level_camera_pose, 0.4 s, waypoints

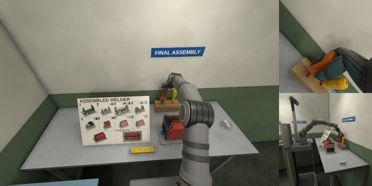R 181 541 651, 2 100 -1, -11 1 99, 51, tips 18 9 105, 17 73 105, 3 72 106. Base. Camera 715, 0 64 77, 100 0 0
R545635413502600499489501599051t500500500i500500500m500500500 B500500500

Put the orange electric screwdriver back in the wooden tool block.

R545633413502600499489502599058t496495500i500502500m501504499
